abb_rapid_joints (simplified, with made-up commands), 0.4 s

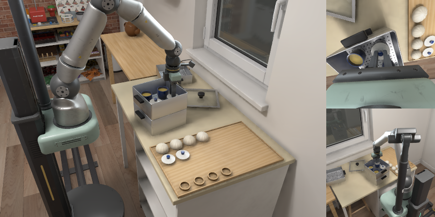R joints 16 26 17 111 -11 44 15, 511 -17 173, 0 0 -100, -13 -99 0, 15. Torso joints 494. Base. Camera 52 -1066 837, 30 78 -55, 93 -37 -1
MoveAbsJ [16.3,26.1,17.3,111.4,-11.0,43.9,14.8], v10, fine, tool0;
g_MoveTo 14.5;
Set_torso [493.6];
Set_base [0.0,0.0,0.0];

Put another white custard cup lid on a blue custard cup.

MoveAbsJ [16.3,26.1,17.3,111.4,-10.9,43.9,14.7], v10, fine, tool0;
g_MoveTo 30.5;
